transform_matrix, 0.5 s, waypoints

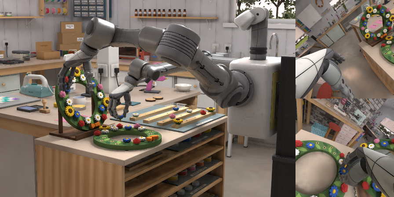R 654 77 960, -1 -1 -100, 47 88 -1, 22, tips 15 32 134, 26 69 135, 5 70 135, -11 47 60. L 523 498 1151, 0 0 -100, -100 0 0, 104, tips 9 10 133, 25 -112 135, 6 -113 135, -11 -113 131. Base. Camera -546 1704 1421, 53 -82 -19, -84 -54 1
right matrix: -0.881 0.473 -0.007 0.654 0.473 0.881 -0.006 0.077 0.003 -0.009 -1.000 0.960; gripper: 0.022; thumb: 0.015 0.032 0.134; index: 0.026 0.069 0.135; middle: 0.005 0.070 0.135; ring: -0.011 0.047 0.060
left matrix: 0.000 -1.000 -0.002 0.523 -1.000 0.000 0.001 0.498 -0.001 0.002 -1.000 1.151; gripper: 0.104; thumb: 0.009 0.010 0.133; index: 0.025 -0.112 0.135; middle: 0.006 -0.113 0.135; ring: -0.011 -0.113 0.131
base: 0.000 0.000 0.000

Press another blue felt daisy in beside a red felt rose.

right matrix: -0.881 0.473 -0.001 0.651 0.473 0.881 -0.001 0.189 0.001 -0.001 -1.000 0.949; gripper: 0.007; thumb: 0.017 0.064 0.121; index: 0.024 0.054 0.130; middle: 0.006 0.053 0.127; ring: -0.012 0.046 0.060
left matrix: 0.000 -1.000 -0.002 0.523 -1.000 0.000 -0.001 0.498 0.001 0.002 -1.000 1.151
